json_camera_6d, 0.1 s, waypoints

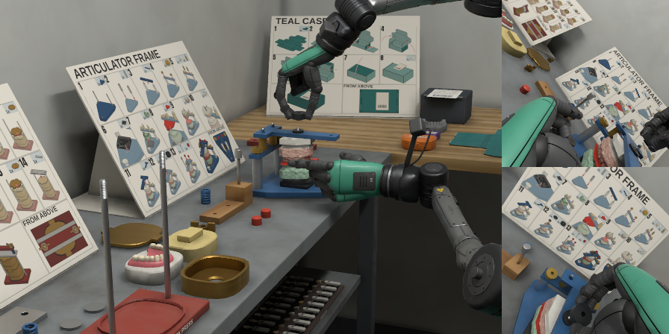R 92 -106 1576, 2 96 28, -91 -10 40, 22, tips 15 28 124, 24 64 126, 6 65 125, -10 43 56, -22 42 51. L 127 -13 1521, -49 -23 84, 87 -14 47, 69, tips 15 10 124, 15 -104 124, 6 -43 74, -10 -40 66, -22 -39 60. Base. Camera 479, -1 -96 -27
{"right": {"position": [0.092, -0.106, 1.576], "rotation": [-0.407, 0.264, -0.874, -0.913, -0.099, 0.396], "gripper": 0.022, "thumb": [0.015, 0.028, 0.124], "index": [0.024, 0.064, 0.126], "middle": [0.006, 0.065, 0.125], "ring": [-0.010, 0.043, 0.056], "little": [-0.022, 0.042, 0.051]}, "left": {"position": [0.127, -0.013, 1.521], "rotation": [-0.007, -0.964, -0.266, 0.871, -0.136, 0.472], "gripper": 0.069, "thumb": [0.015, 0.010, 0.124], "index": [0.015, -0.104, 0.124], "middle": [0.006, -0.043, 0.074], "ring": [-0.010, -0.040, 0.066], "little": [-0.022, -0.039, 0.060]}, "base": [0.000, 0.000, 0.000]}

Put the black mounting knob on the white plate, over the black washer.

{"right": {"position": [0.092, -0.106, 1.576], "rotation": [-0.408, 0.252, -0.878, -0.913, -0.090, 0.398], "gripper": 0.007, "thumb": [0.016, 0.038, 0.121], "index": [0.023, 0.058, 0.124], "middle": [0.006, 0.059, 0.124], "ring": [-0.010, 0.042, 0.056], "little": [-0.022, 0.042, 0.050]}, "left": {"position": [0.127, -0.013, 1.520], "rotation": [-0.007, -0.964, -0.266, 0.871, -0.137, 0.472], "gripper": 0.068, "thumb": [0.015, 0.010, 0.124], "index": [0.015, -0.104, 0.125], "middle": [0.007, -0.044, 0.074], "ring": [-0.010, -0.040, 0.066], "little": [-0.021, -0.039, 0.060]}, "base": [0.000, 0.000, 0.000]}
